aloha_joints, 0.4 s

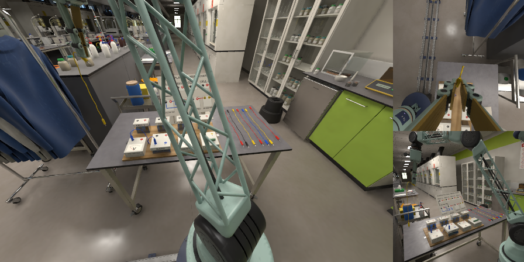R joints 10 25 61 8 88 -49, 841 -96 554, 14 12 -98, 63 -78 -1, 13. Torso joints 25. Base. Camera 31 141 645, 46 -62 -63, -80 -60 0
[0.178, 0.428, 1.065, 0.146, 1.533, -0.855, 0.07, 0.025, 0.000, 0.000, 0.000]

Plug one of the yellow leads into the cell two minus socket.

[0.160, 0.447, 1.242, 0.200, 1.307, -0.963, 0.00, 0.025, 0.000, 0.000, 0.000]
